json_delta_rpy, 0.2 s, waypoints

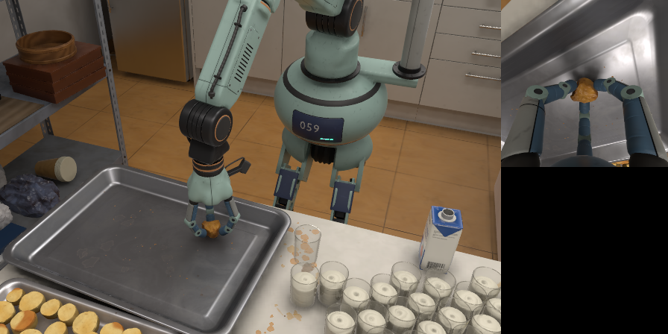R 540 -104 28, 0 0 -100, 86 51 0, 30, tips 0 -22 146, 21 12 146, -19 11 146. Camera 1229 236 720, -77 -28 -58, -35 94 1

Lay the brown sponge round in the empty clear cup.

{"arm": {"position": {"x": -0.5, "y": 4.1, "z": 28.0}, "rotation": {"roll": 0.0, "pitch": 0.1, "yaw": 0.0}, "grip": 0.19, "thumb": {"thumb_x": 0.0, "thumb_y": 0.4, "thumb_z": -0.5}, "index": {"index_x": -1.0, "index_y": -0.4, "index_z": 0.0}, "middle": {"middle_x": 1.7, "middle_y": -1.1, "middle_z": -0.6}}}
